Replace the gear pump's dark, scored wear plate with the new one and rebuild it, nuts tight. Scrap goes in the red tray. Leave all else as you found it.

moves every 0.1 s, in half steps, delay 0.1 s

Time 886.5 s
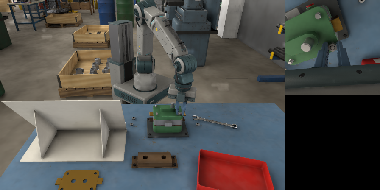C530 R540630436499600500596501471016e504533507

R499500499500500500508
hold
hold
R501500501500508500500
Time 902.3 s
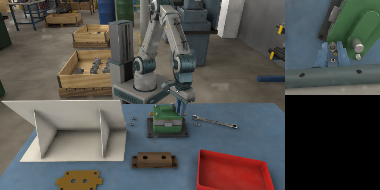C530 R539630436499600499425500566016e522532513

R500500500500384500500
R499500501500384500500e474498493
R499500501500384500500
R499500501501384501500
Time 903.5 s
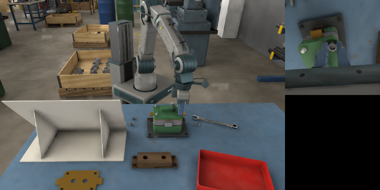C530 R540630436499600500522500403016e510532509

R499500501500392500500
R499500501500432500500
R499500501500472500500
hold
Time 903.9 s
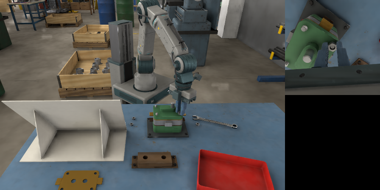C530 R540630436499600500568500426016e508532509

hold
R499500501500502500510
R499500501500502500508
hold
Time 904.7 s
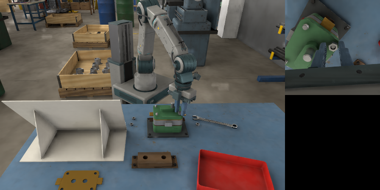C530 R539630436499600500558500418024e508532509

R500500500500612500500
R500500500500616500500
R500500500500616500500
R500500500500616500500
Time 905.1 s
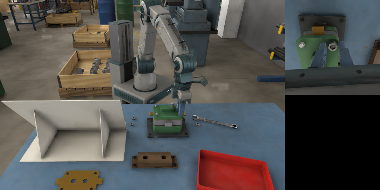C530 R539630436499600500490500400024e512532510

R500500500500616500500
R500498500500616500500
R500498500500616500500e510500504
R500500500500616500500
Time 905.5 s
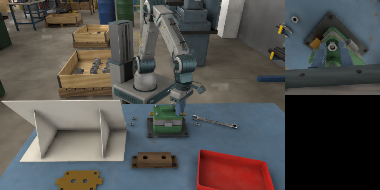C530 R539630436499600500414499449024e516532512

R499502499500616500500
R500500500500616500500
R500500500500616500500
R500500500500616500500
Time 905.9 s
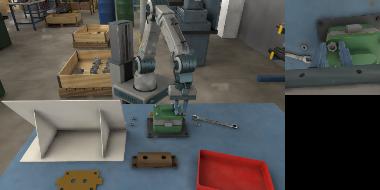C530 R539630436499600500405499530024e519532513

R500500500500616500500
R500498500500616500500
R500500500500616500500
R500500500500616500500
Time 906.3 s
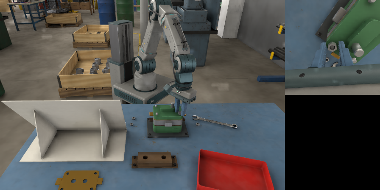C530 R539630436499600500458500591024e523532514

R500500500500616500500
R500500500499610501476
R500500500499570501500
R500500500500526500500
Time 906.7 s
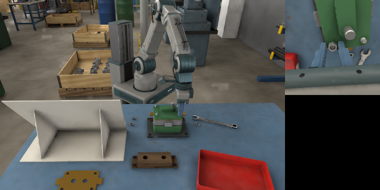C530 R539630436499600500525501597016e527533515

R500500500500504500500
R500500500500492500500
R500500500500454500500
R500500500500410500500
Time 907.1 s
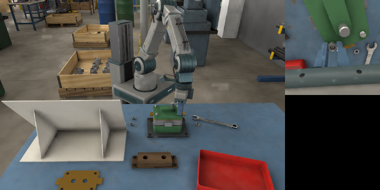C530 R539630436499600500517500598016e527533515

R500500500500388500500
R500500500500384500500
R500500500500384500500
R500500500500384500500
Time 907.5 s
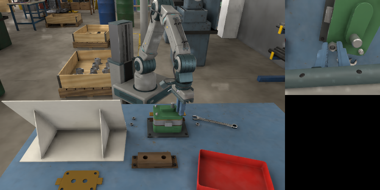C530 R539630436499600499448500586016e523532514

R500500500500384500500
R500500500500384500500
R499500501501384501500
R499500501501384501500
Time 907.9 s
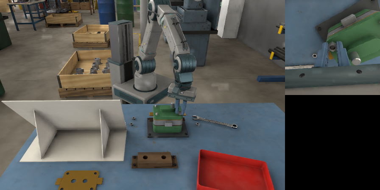C530 R539629436499600499402500519016e519532513

R499500501501384501500
R499500501501384501500
R499500501501384501500e474502490
R499500501500384500500
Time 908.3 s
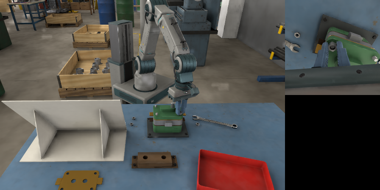C530 R540629436499600499427499432016e515532511

R499500501501384499500
R499500501501384501500
R499500501501384501500
R499500501500384500500
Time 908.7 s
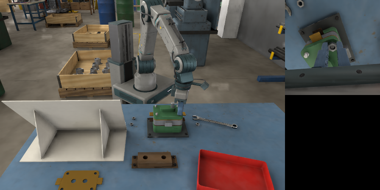C530 R540629436499600500491500400016e511532510

R499500501500382500500
R499500501500390500500
R499500501500430500500
hold
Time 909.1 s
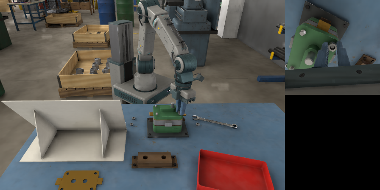C530 R540629436499600500564500424016e507533509

R499500501500496500500
hold
hold
R499500501501502501510
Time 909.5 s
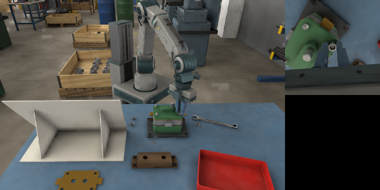C530 R540629436499600499568500427016e507533509

R499500501501502501508
hold
hold
R501500499500508500500
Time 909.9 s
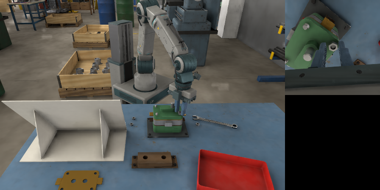C530 R539629436499600500568501427024e507533508

R501500499500546500500
R500502500500588500500
R500500500500612500500
R500500500500616500500
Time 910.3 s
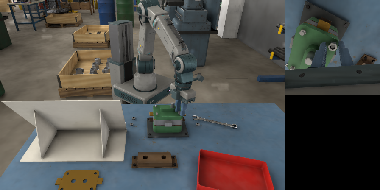C530 R539630436499600500532501405024e510532509

R500500500499616501500
R500500500499616501500
R500498500500618500500
R500498500500618500500
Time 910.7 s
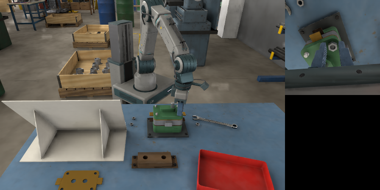C530 R540630436499600500451499413024e514532511

R499500499500616500500
R500500500500616500500
R500500500500616500500
R500500500500616500500
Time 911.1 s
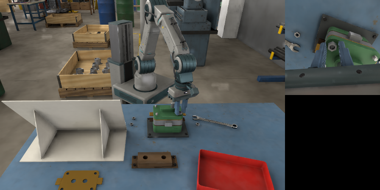C530 R539629436499600500402500478024e518532512

R500500500500616500500
R500500500500616500500
R500500500500616500500
R500500500499616501500
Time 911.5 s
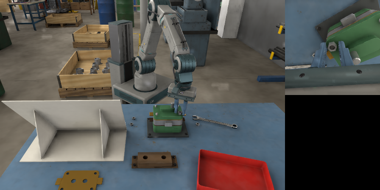C530 R539629436499600500425500566024e522532513

R500500500500616500500e513500504
R500500500500616500500
R499500499500616500500
R500500500500608500476
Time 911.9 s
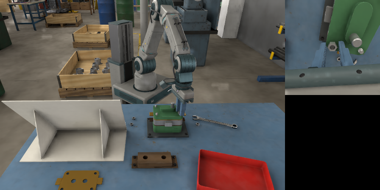C530 R539629436499600500499500600024e525532514

R501500501500570500500
R500500500499528501500
hold
R500500500500492500500
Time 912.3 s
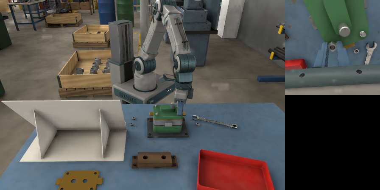C530 R539629436499600500530501595016e527533515

R500500500500452500500
R500500500500410500500
R500500500500388500500
R500500500500384500500
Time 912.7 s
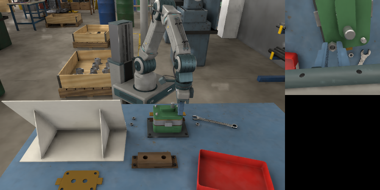C530 R539629436499600500488500599016e524532514

R500500500500384500500
R500500500500384500500
R500500500501384501500
R500500500501384501500
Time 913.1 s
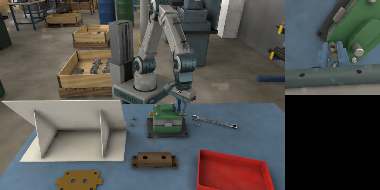C530 R539629436499600499413500549016e520532513

R499500501500384500500
R499500501500384500500
R499500501501384501500
R499500501501384501500
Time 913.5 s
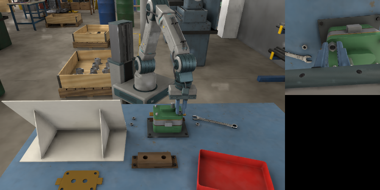C530 R540629436500600499402499478016e517532512

R499500501501384501500
R499500501501384501500
R499500501501384501500
R499500501500384500500
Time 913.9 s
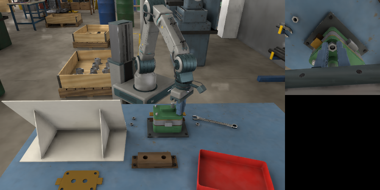C530 R540629436499600500461499408016e513532511

R499500501500382500500e474502490
R499500501501382501500
R499500501501384501500
R499500501500392500500
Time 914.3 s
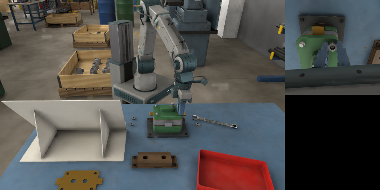C530 R540629436499600500533500406016e509532509

R499500501500430500500
hold
hold
hold
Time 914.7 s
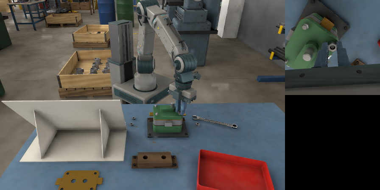C530 R540629436499600499568500427016e507532509

R499500501500500500510
R499500501500500500508
hold
hold
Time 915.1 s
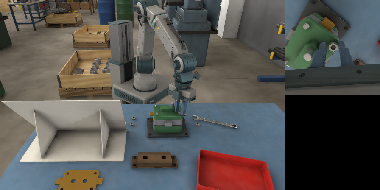C530 R539629436499600499568500427024e507532509

R501500499500526500500
R501500499500570500500
R500500500500604500500
R500500500500616500500
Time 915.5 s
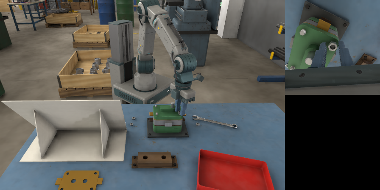C530 R539629436499600500532500405024e509532509

R500500500500616500500
R500500500500616500500
R500500500500616500500
R500498500500616500500
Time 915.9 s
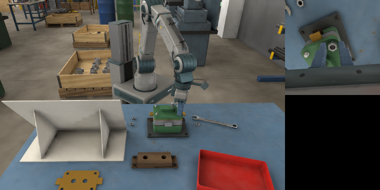C530 R539629436499600500451499413024e513532511

R500498500500616500500
R500500500500616500500
R500502500500616500500
R500500500500616500500
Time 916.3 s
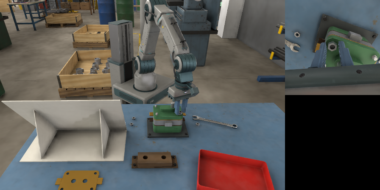C530 R539629436499600500401499488024e517532512

R500500500500616500500
R500500500500616500500
R500500500500616500500
R500500500500616500500
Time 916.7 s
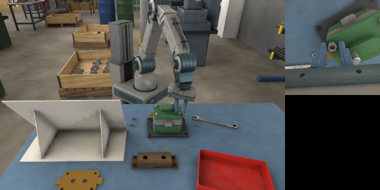C530 R540629436499600500418499558024e521532513

R500500500500616500500
R500500500500616500500e512502505
R500500500499616501500
R499500499499618501500
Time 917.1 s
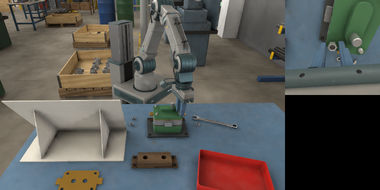C530 R539629436499600500488500599024e525532514

R500500500499592499476
R500500500499546499500
R500500500500512500500
hold
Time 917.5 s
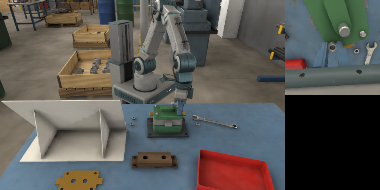C530 R539629436499600499530501595016e527533515

R500498500500474500500
R500498500500426500500
R500498500500390500500
R500498500500378500500
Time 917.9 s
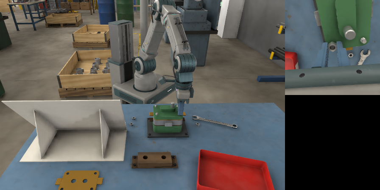C530 R539629436499600499485501599016e524532515

R500498500500378500500
R500498500500378500500
R500498500500378500500
R500500500501378501500
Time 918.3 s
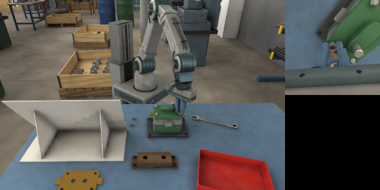C530 R539629436500600499415500552016e520532513

R500498500501378501500
R499498501500378500500
R499498501500378500500
R499498501500378500500
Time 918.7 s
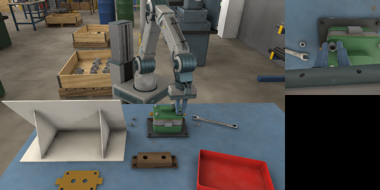C530 R540629436500600500406499467016e517532512

R499498501500376500500
R499498501500376500500
R499498501501378501500
R499498501501378501500
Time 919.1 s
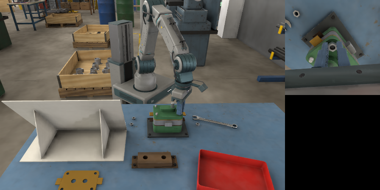C530 R540629436499600500466500406016e513532511

R499496501500378500500e475500491
R499496501500378500500
R499494501500378500500
R499494501500378500500
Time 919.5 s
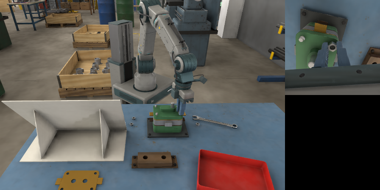C530 R540629436499600500550501414016e508532509

R499494501500404500500
R500498500500450500500
hold
hold
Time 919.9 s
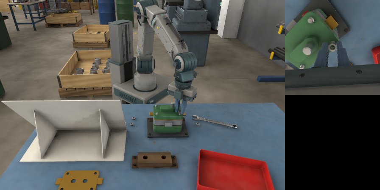C530 R539628436499600500582501443016e506532509

hold
R501478501
R506458505500508500500
R522458520500534500500
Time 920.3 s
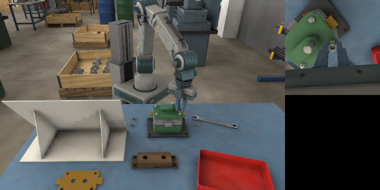C530 R540624437499600500581501442016e506531510

R541476535500564500500
R559500551500592500500
R570516560500608500500
R573532566500616500500
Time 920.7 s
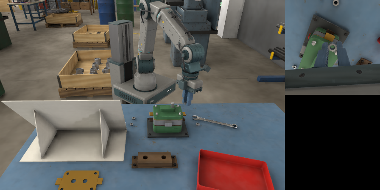C530 R551623446499600499534500406016e512529517

R573538566500616500500
R571544564500616500500
R573548563501618499500
R574554564501618499500
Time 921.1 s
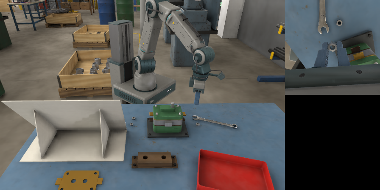C530 R568633461499600500444499417016e520529520

R571558564500616500500
R570564563500612500500
R565570556500606500500
R549572544500584500500e552522490
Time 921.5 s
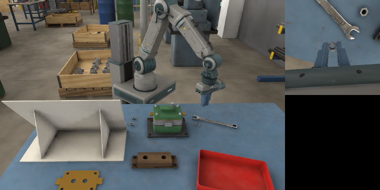C530 R583647473499600500402499480016e532532520

R534568531500558500500
R516552515500530500500
R506534505
R499516501
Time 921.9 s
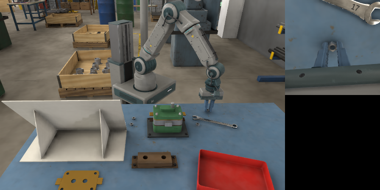C530 R586657476499600500400499499016e539536517

hold
hold
R500502500500500500510
hold
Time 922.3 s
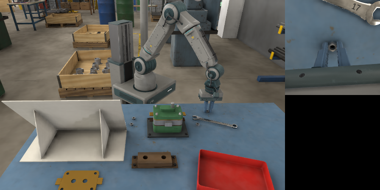C530 R586657476499600500400499499026e539536517

hold
hold
R499474499
R496450496500504500500
R475430486500520500500
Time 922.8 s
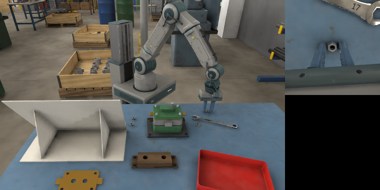C530 R586652476499600500400499500026e537534519

R455428473500538500524
R434428462500552500500
R423434457500560500500
R417440452500566500500
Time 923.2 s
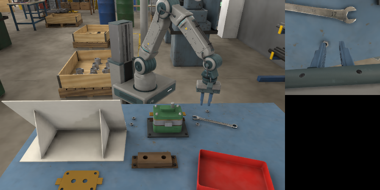C530 R573638469499600500406500533026e528529525

R414446449500568500500
R411450449500570500500
R411454449500570500500
R410456448499570501500
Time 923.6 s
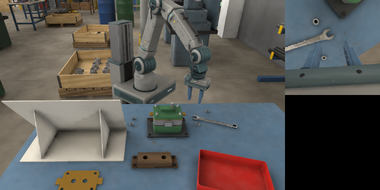C530 R555627459500600500434500575050e520526528

R410458448499572501500
R408464447500572500500
R410470448500570500500
R426486457501558501500
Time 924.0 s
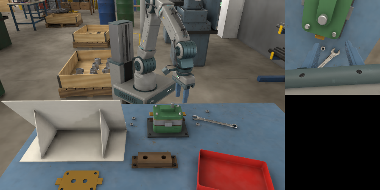C530 R538620449500600499474501596050e516526527

R449500470500542500500
R474506484499522501500
hold
hold
